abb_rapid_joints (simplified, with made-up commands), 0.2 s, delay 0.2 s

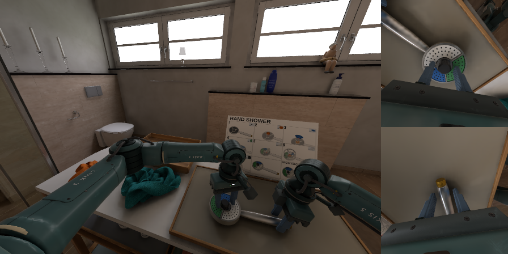R joints 63 42 -63 101 -103 95 141, 464 -168 35, -1 15 -99, -100 -4 0, 42. L joints 85 14 -88 88 -94 91 -78, 457 5 60, -1 0 -100, -47 88 0, 45. Torso joints 256. Base. Camera 118 28 481, 88 28 -38, 30 -95 0
T_ROB_R: MoveAbsJ [62.7,41.6,-62.6,100.9,-103.0,95.1,141.1], v10, fine, tool0;
T_ROB_R: g_MoveTo 41.6;
T_ROB_L: MoveAbsJ [85.2,14.4,-87.9,88.0,-94.3,90.7,-78.3], v10, fine, tool0;
T_ROB_L: g_MoveTo 45.5;
Set_torso [255.7];
Set_base [0.0,0.0,0.0];

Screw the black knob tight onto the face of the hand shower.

T_ROB_R: MoveAbsJ [63.3,41.6,-62.2,101.1,-102.4,95.9,141.4], v40, fine, tool0;
T_ROB_L: MoveAbsJ [85.9,14.4,-87.4,88.2,-93.7,91.4,-78.6], v40, fine, tool0;
Set_base [-0.1,-0.1,0.0];
